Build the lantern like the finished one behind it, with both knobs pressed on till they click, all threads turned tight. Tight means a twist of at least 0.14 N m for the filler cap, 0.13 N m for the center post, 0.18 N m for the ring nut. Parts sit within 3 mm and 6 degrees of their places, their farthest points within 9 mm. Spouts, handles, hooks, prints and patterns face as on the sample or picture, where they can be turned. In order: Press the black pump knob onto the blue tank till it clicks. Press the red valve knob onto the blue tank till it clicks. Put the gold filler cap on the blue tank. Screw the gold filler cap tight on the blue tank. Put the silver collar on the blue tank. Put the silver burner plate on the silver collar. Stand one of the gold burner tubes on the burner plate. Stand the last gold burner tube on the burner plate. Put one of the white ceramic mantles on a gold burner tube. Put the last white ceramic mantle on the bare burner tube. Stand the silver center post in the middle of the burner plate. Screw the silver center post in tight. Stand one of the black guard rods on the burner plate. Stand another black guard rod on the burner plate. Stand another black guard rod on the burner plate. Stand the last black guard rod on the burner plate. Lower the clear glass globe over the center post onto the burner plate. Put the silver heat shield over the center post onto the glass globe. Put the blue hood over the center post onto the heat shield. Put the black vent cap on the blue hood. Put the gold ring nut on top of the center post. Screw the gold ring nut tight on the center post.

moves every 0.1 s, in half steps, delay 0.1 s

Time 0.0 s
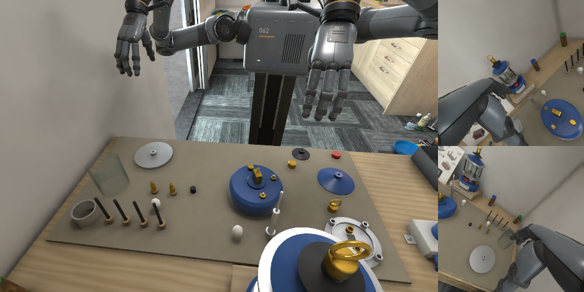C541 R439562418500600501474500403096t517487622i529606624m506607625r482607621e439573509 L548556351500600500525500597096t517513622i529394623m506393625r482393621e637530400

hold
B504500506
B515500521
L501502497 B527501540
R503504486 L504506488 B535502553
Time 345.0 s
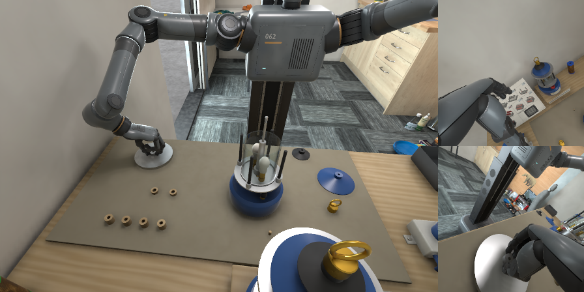C541 R437632394503600501596497526017t517530624i525566625m506562625r487540567e435543457 L581515330500600500508500600096t517513622i529394623m506393625r482393621e643514399

Rt501510497i499493498m500496498r500500499
Rt502519493i499489497m500491496r500500497
Rt503524491i499488496m500489495
Rr500500497
Rr500500497
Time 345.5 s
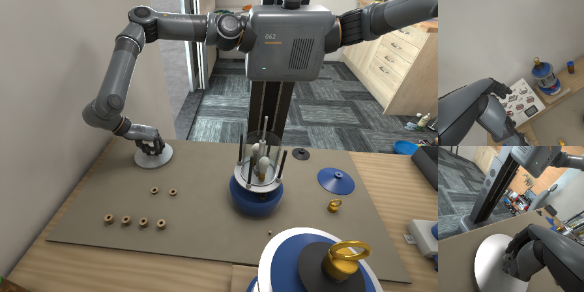C541 R437632394503600501596497526013t516533623i525564624m506560624r487540564e435543457 L581515330500600500508500600096t517513622i529394623m506393625r482393621e643514399

Rr500500497
Ri499488497r500500497
hold
Rt503522492r500501497
hold
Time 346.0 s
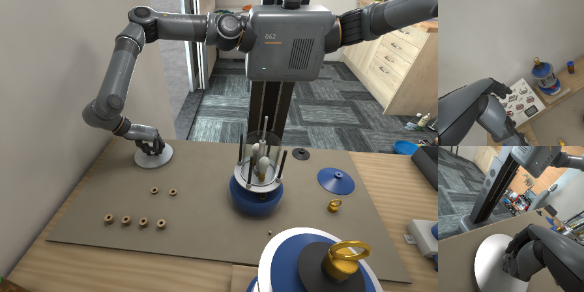C541 R437632394503600501596497526013t516533623i525564625m506560624r487540560e435543457 L581515330500600500508500600096t517513622i529394623m506393625r482393621e643514399

hold
R506482499502502498500i499488496r500501498
R511460495500508498500
R521446483500520500500
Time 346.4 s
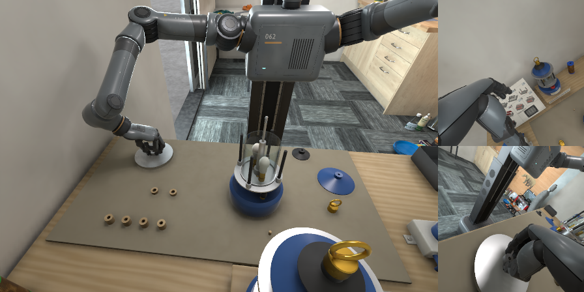C541 R437631394504600501597496526013t516533623i525564625m506560624r487541558e435543457 L581515330500600500508500600096t517513622i529394623m506393625r482393621e643514399

R531444475500530500500
R538448469500536500500
R538456469500538500500
R540456468500538498500
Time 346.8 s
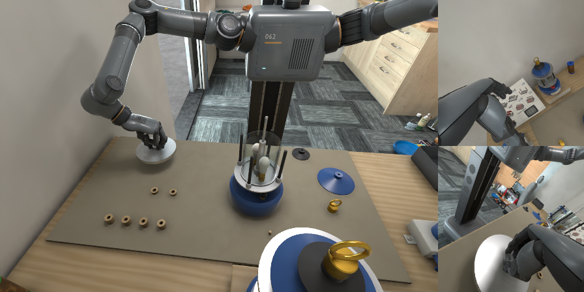C541 R443620389503600500600497506013t516533623i525564625m506560624r487542556e436537461 L581515330500600500508500600096t517513622i529394623m506393625r482393621e643514399

R540456468500536498500
R540456468500536500500
R540456468500538500500
R540456470500538498500
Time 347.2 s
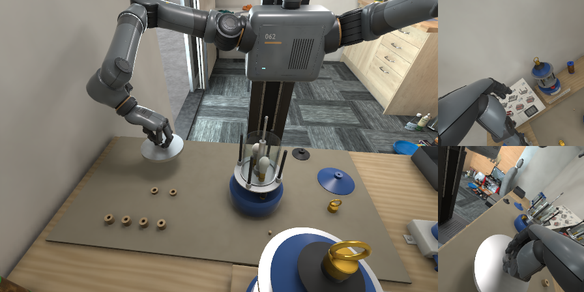C541 R452611382503600500598497478013t516533623i525564625m506560624r487542556e437533465 L581515330500600500508500600096t517513622i529394623m506393625r482393621e643514399

R539454471500538498500
R539456473500538500500
R541456474498538500500
R543456474498538500500
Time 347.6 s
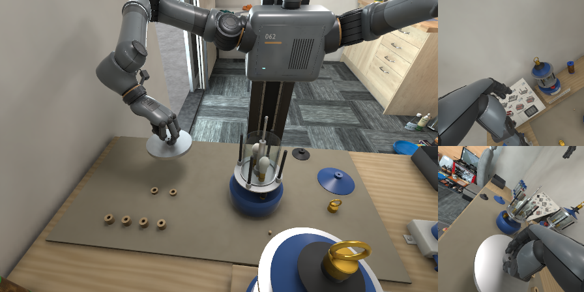C541 R461601375503600499587497451013t516533623i525564625m506560624r487542556e438529469 L581515330500600500508500600096t517513622i529394623m506393625r482393621e643514399

R544456476500538498500
R542456476500538498500
R542456478500536500500
R543456480500536500500
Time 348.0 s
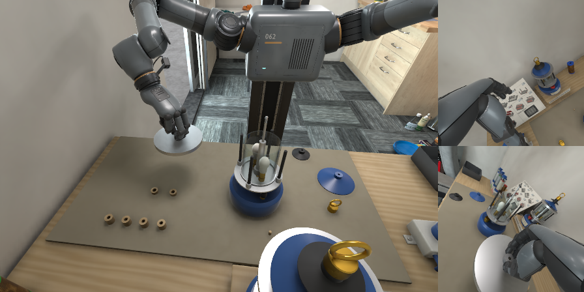C541 R470592370503600497570496428013t516533623i525564625m506560624r487542556e439526472 L581515330500600500508500600096t517513622i529394623m506393625r482393621e643514399

R545456480500538500500
R547456479500540498500
R545456482500538498500
R545458484500538500500
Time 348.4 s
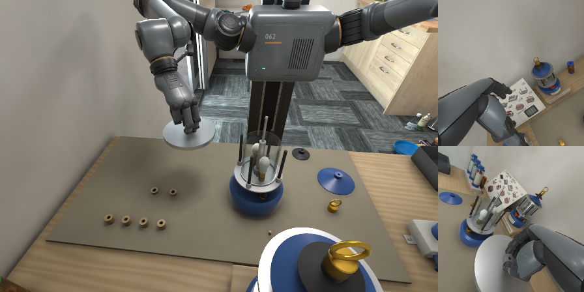C541 R479582365501600497547497412013t516533623i525564625m506560624r487542556e439526472 L581515330500600500508500600096t517513622i529394623m506393625r482393621e643514399

R548456485500538500500
R546456486500538498500
R545456484500538498500
R545458484500538500500e498522435
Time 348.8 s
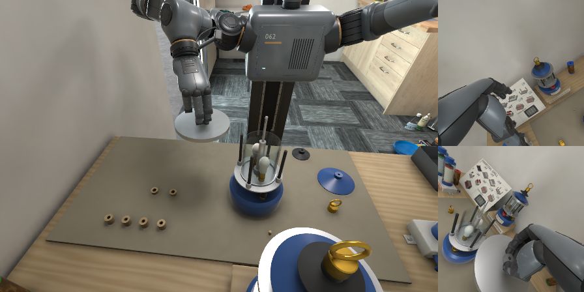C541 R489573361501600497521497402013t516533623i525564625m506560624r487542556e438529465 L581515330500600500508500600096t517513622i529394623m506393625r482393621e643514399

R546458486500538500500
R548456485500538500500
R546458486500536500500
R539464489500530500500
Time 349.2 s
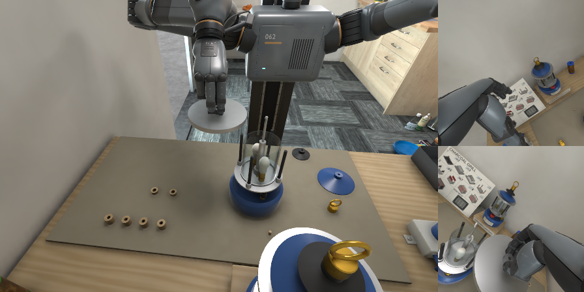C541 R499563358500600496492496400013t516533623i525564625m506560624r487542556e439534450 L581515330500600500508500600096t517513622i529394623m506393625r482393621e643514399

R529474491500524500500
R516486496
R504494499500504500500
hold
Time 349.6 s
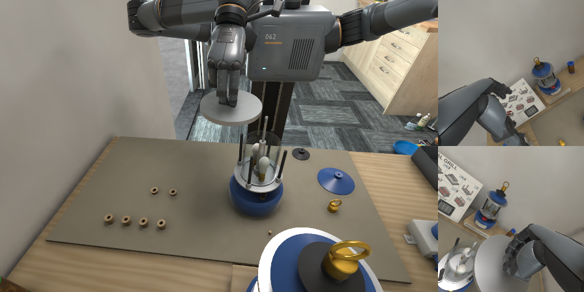C541 R506558356500600497475497403013t516533623i525564625m506560624r487542556e443535437 L581515329500600500508500600096t517513622i529394623m506393625r482393621e643514399

hold
hold
hold
hold
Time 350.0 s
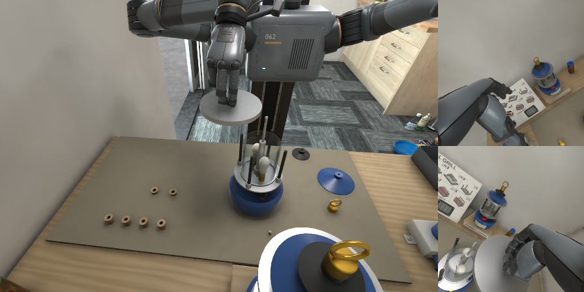C541 R505558356500600497474497403013t516533623i525564625m506560624r487542556e443535437 L581515330500600500508500600096t517513622i529394623m506393625r482393621e643514399

hold
hold
R521500495
R544502488
R560502482
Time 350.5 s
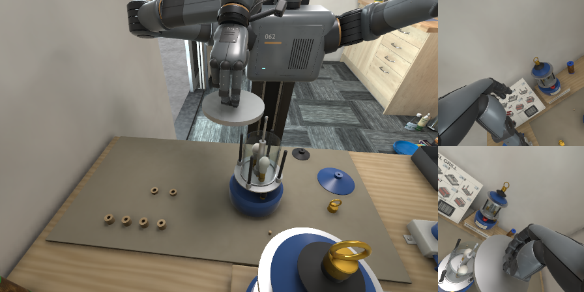C541 R508558355500600497475497403013t516533623i525564625m506560624r487542556e443535435 L581515330500600500508500600096t517513622i529394623m506393625r482393621e643514399

R563502482498500498500
R562504484
R552504486
R533510493500500498500
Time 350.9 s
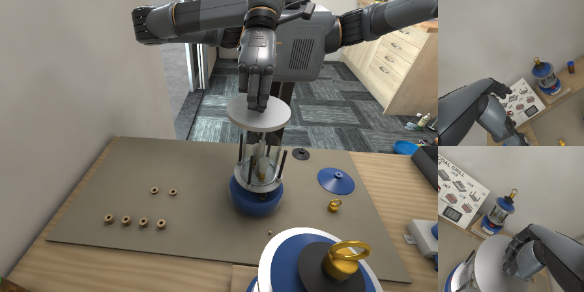C541 R521559351500600496475496403013t516533623i525564625m506560624r487542556e450537423 L581515329500600500508500600096t517513622i529394623m506393625r482393621e643514399

R516516496
R506520499
R500520500
R498512502
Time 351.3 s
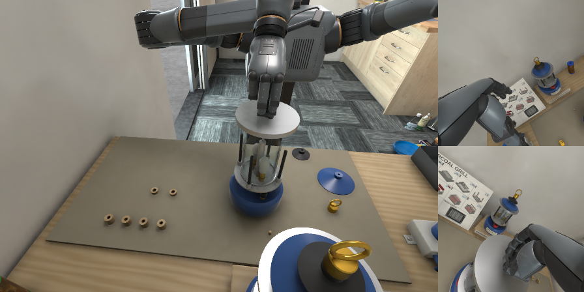C541 R525562350501600496474496403013t516533623i525564625m506560624r487542556e453539419 L581515330500600500508500600096t517513622i529394623m506393625r482393621e643514399

hold
hold
R500516500e498500502
R500534500e493506506
